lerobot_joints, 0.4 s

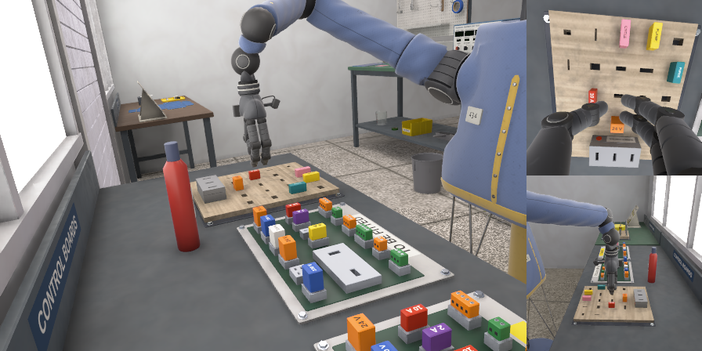R joints 133 41 -125 113 -73 28 63, 700 -257 1036, 0 2 -100, -7 100 2, 20, tips 0 -22 177, 15 20 178, -15 20 178. Torso joints 577. Base. Camera 932 837 1330, -21 -93 -30, -96 25 -11
{"j1.pos": 133.4, "j2.pos": 40.8, "j3.pos": -124.7, "j4.pos": 112.8, "j5.pos": -73.2, "j6.pos": 27.5, "j7.pos": 62.6, "grip.pos": 13, "thumb_x.pos": 0.0, "thumb_y.pos": -21.9, "thumb_z.pos": 176.5, "index_x.pos": 15.2, "index_y.pos": 20.4, "index_z.pos": 178.1, "middle_x.pos": -15.2, "middle_y.pos": 20.1, "middle_z.pos": 178.0, "t1.pos": 577.1, "forward.pos": 0.0, "left.pos": 0.0, "turn_left.pos": 0.0}

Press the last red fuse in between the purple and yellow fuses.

{"j1.pos": 134.0, "j2.pos": 43.5, "j3.pos": -127.2, "j4.pos": 112.1, "j5.pos": -74.6, "j6.pos": 26.3, "j7.pos": 58.4, "grip.pos": 13, "thumb_x.pos": 0.0, "thumb_y.pos": -22.0, "thumb_z.pos": 176.5, "index_x.pos": 15.2, "index_y.pos": 20.1, "index_z.pos": 178.2, "middle_x.pos": -15.2, "middle_y.pos": 20.3, "middle_z.pos": 178.1, "t1.pos": 576.8, "forward.pos": 0.0, "left.pos": -0.1, "turn_left.pos": 0.0}
